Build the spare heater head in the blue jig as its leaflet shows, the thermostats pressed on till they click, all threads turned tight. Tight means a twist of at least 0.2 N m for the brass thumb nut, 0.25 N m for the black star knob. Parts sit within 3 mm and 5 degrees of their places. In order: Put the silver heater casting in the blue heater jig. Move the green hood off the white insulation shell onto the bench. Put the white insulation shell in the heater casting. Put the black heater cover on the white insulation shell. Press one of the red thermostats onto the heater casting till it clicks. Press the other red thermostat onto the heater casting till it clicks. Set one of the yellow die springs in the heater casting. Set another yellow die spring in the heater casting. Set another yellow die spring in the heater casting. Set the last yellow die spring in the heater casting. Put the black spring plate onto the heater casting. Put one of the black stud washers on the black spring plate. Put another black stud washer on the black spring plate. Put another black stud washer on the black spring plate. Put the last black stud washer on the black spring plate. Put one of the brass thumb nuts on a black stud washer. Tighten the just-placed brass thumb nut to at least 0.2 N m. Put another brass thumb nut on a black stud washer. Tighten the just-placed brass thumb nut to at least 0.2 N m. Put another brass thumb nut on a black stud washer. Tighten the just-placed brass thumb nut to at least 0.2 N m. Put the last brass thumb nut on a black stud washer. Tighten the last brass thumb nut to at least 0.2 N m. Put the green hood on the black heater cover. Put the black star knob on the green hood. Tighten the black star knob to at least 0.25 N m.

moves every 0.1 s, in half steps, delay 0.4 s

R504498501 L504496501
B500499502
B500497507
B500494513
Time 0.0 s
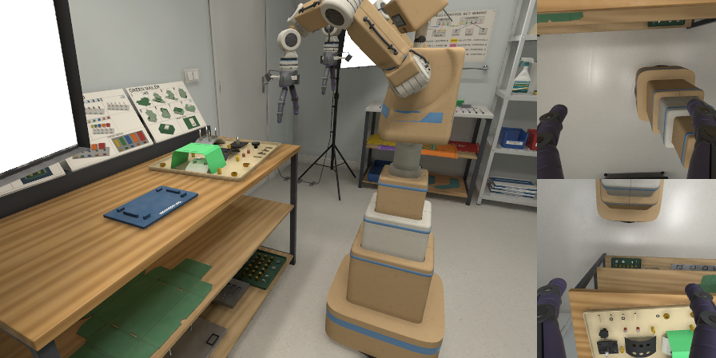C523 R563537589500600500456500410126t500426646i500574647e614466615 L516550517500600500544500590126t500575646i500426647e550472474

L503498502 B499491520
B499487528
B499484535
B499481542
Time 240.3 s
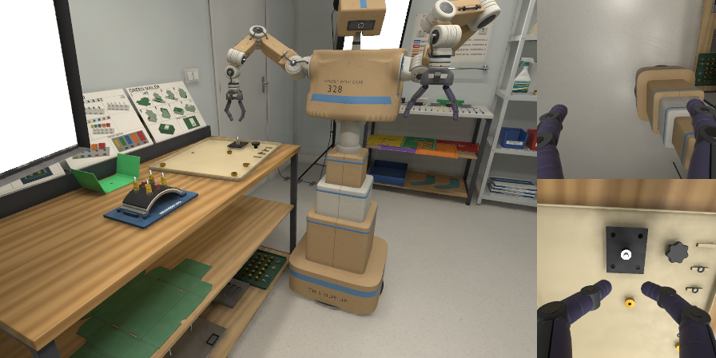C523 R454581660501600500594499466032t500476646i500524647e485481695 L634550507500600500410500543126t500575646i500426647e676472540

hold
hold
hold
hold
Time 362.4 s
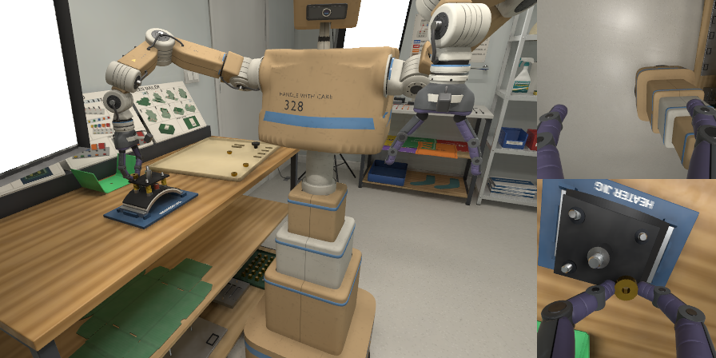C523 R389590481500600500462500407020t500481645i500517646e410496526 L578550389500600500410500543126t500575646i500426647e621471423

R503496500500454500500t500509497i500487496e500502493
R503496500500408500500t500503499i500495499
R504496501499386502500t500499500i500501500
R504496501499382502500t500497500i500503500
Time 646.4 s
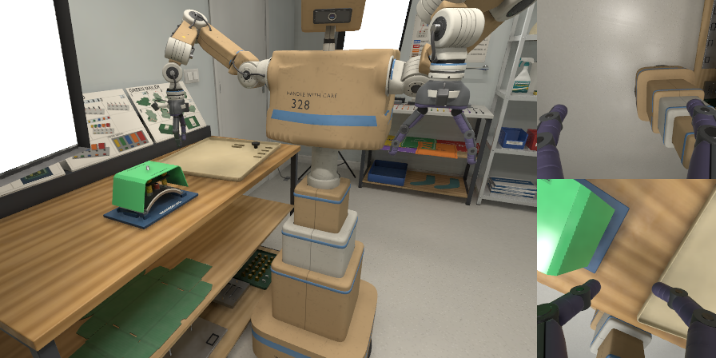C523 R420573529500600500496500600056t500463646i500536646e432476577 L587551408500600500410500543126t500575646i500426647e630472442

B436500499
B432500499
B429500499
B425500499
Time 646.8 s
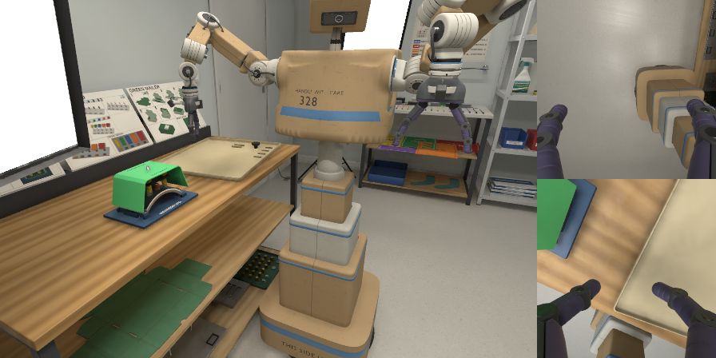C523 R431573552500600500496500600056t500463646i500536646e441476597 L597551431500600500410500543126t500575646i500426647e639472462

B425500499
B424500499
B424500499
B424500500
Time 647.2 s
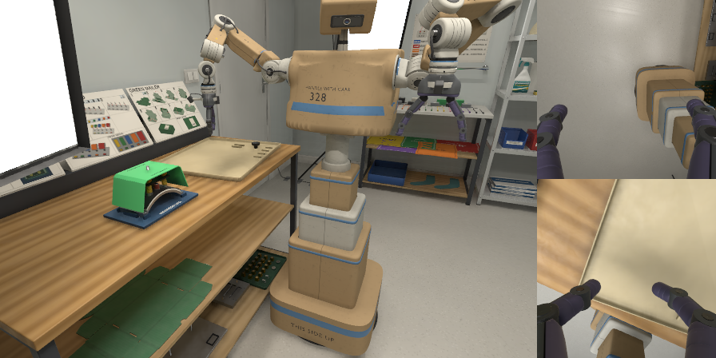C523 R444573579500600500497500600056t500463646i500536646e454476623 L610551458500600500410500543126t500575646i500426647e651472488

B427500500
B429500499
B431500499
B437500499
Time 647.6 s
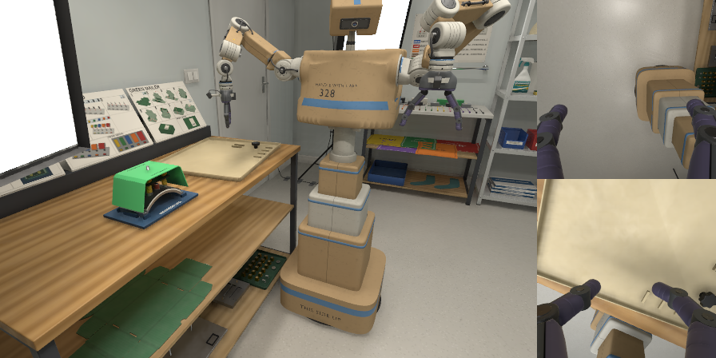C523 R456573604500600500497500600056t500463646i500536646e468476652 L622551483500600500410500543126t500575646i500426647e665472516

B439500499
B445500499
B452500500
B457500500
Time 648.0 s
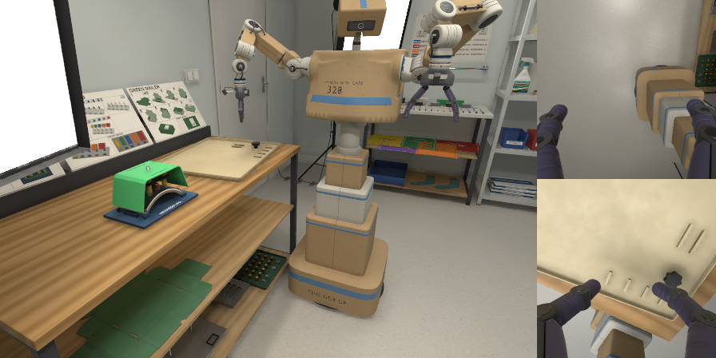C523 R468573630500600500497500600056t500463646i500536646e480476677 L634551508500600500410500544126t500575646i500426647e677472541

B463500500
B471500500
B478500500
B485500499
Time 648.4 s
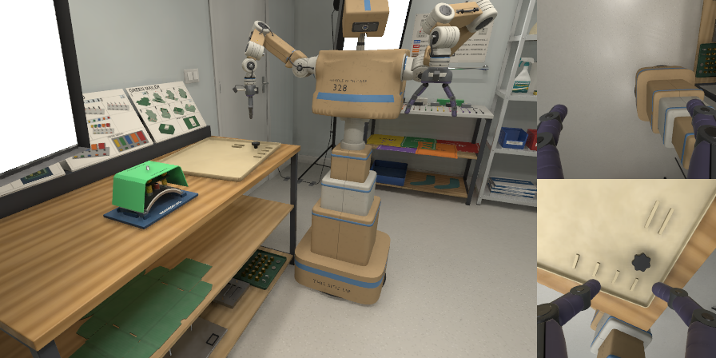C523 R478573651500600500497500600056t500463646i500536646e489476696 L644551528500600500410500544126t500575646i500426647e685472560

hold
hold
hold
hold
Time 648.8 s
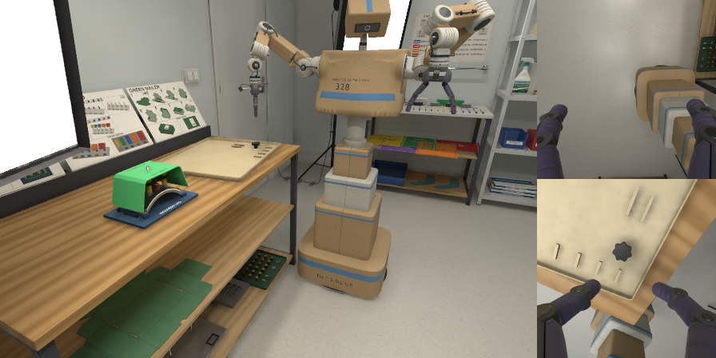C523 R482573659500600500497500600056t500463646i500536646e494476705 L647551536500600500410500544126t500575646i500426647e690472569

hold
hold
hold
hold
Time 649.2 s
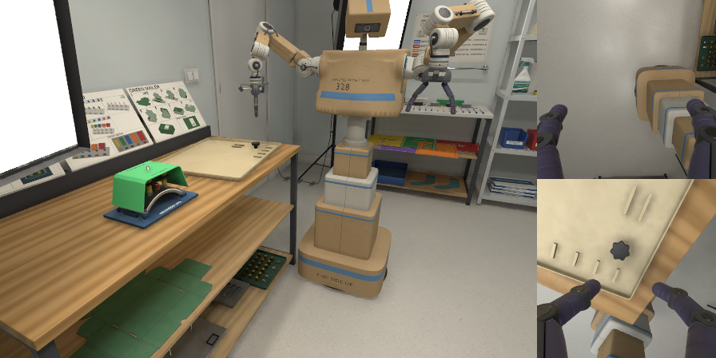C523 R482573658500600500497500600056t500463646i500536646e494476706 L647551536500600500410500544126t500575646i500426647e690472569

R501514498
R501532498
R500550497
R498560493
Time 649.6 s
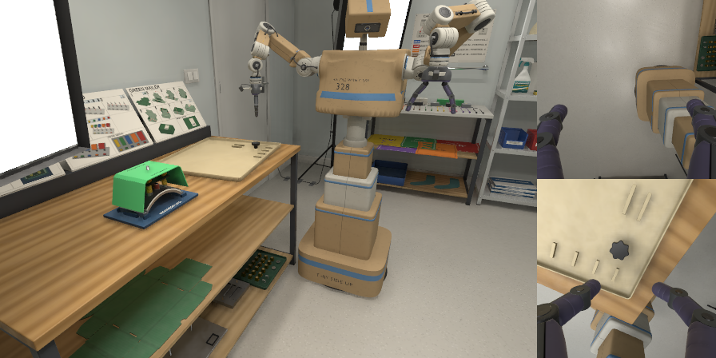C523 R482574658500600500497500600056t500463646i500536646e494476706 L647551536500600500410500544126t500575646i500426647e690472569

R498564493
R498564493
R499564494499498502500
R499564494
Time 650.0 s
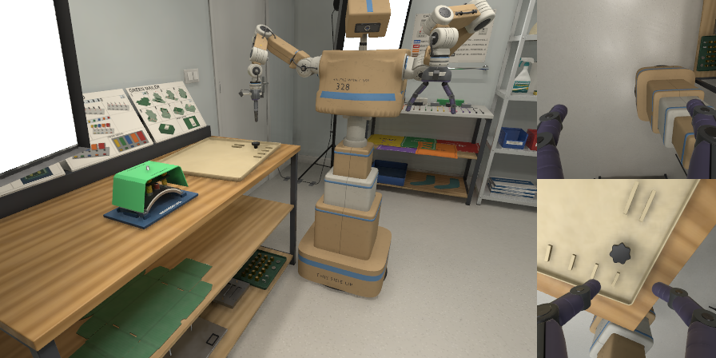C523 R481583657500600500497500600056t500463646i500536646e489482702 L647551536500600500410500544126t500575646i500426647e690472569

R499564494
R498562493
R501556496
R501544498
